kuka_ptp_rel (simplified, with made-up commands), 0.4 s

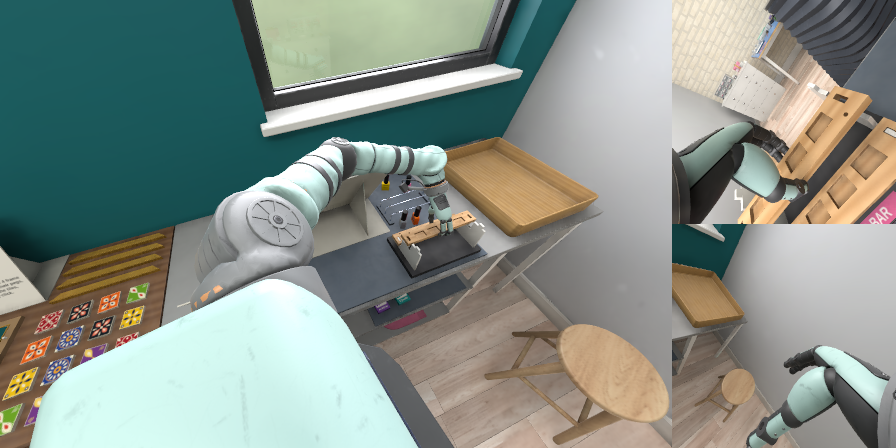R joints 118 73 -75 99 -120 103 -158, 494 -199 558, 0 0 -100, 100 0 0, 81, tips 13 -10 103, 18 89 104, 3 90 105. L joints 58 57 -66 60 145 -78 -83, 530 308 115, 16 -1 -99, 18 98 2, 36, tips 15 -15 105, 18 -64 105, 4 -63 105. Torso joints 304. Base. Head 60 48. Camera 67 69 669, 28 58 -76, 86 -50 -6

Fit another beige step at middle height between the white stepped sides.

L: PTP_REL {A1 -0.81, A2 -1.47, A3 0.26, A4 -1.54, A5 -0.64, A6 0.38, A7 -1.26}
L: GRIP(21.2)
